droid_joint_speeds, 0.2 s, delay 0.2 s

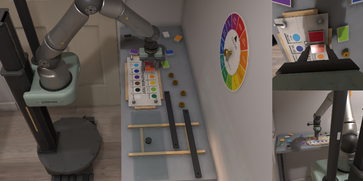R joints 14 32 26 110 -20 43 -66, 519 61 30, -1 0 -100, 100 0 -1, 58. Torso joints 456. Base. Camera 406 -1027 1103, 3 66 -75, 100 -4 0

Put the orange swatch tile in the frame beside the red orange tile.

[-0.30, -0.04, 0.05, -0.31, -0.22, 0.24, -0.04, 0.45, -0.001, 0.000, 0.000, 0.00]
